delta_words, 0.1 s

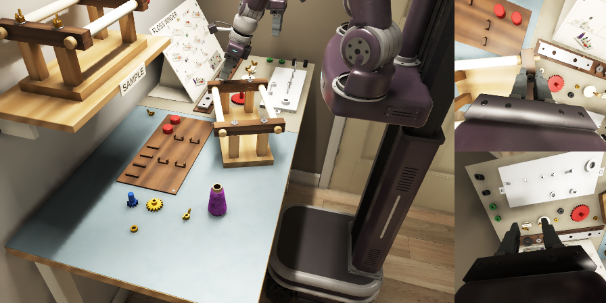R 196 501 1370, 1 100 0, -26 0 -96, 45. L -1 535 1070, -33 94 6, 15 -1 99, 19. Base. Camera 700, 1 63 78, 100 -1 0

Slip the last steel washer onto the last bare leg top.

R right 0 tipaway 0 L left 3 down 3 away 1 close 19 B500500500
